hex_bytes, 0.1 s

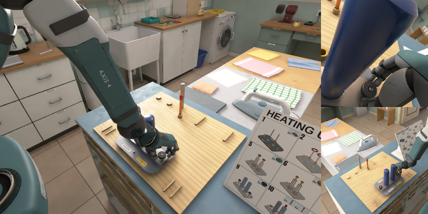R -2 530 419, -10 99 7, 93 7 35, 33, tips 14 22 125, 24 71 126, 6 71 125. Base. Camera 592, -1 60 80, 100 2 0

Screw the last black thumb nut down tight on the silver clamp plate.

8088007FA7BE8047F2A6F800800800800800800800800800800800800
